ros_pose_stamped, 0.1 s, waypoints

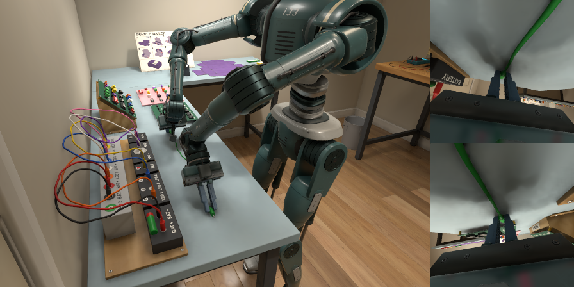R 410 -317 836, 0 -71 -71, 100 0 0, 11. L 412 210 836, 0 72 -70, -100 0 0, 11. Base. Camera 608 776 1365, -31 -82 -48, -94 35 0
right_pose: {position: {x: 0.4098, y: -0.3171, z: 0.8355}, orientation: {x: 0.652, y: 0.655, z: -0.269, w: 0.271}}
right_gripper: {position: 0.0109}
left_pose: {position: {x: 0.4116, y: 0.2096, z: 0.8355}, orientation: {x: -0.651, y: 0.653, z: 0.274, w: 0.275}}
left_gripper: {position: 0.0108}
base: {forward: 0.0000, left: 0.0000, turn_left: 0.000}

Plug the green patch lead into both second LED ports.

right_pose: {position: {x: 0.4089, y: -0.3168, z: 0.8546}, orientation: {x: 0.652, y: 0.658, z: -0.264, w: 0.269}}
right_gripper: {position: 0.0000}
left_pose: {position: {x: 0.4082, y: 0.2089, z: 0.8536}, orientation: {x: -0.652, y: 0.651, z: 0.279, w: 0.270}}
left_gripper: {position: 0.0000}
base: {forward: -0.0007, left: 0.0001, turn_left: 0.000}
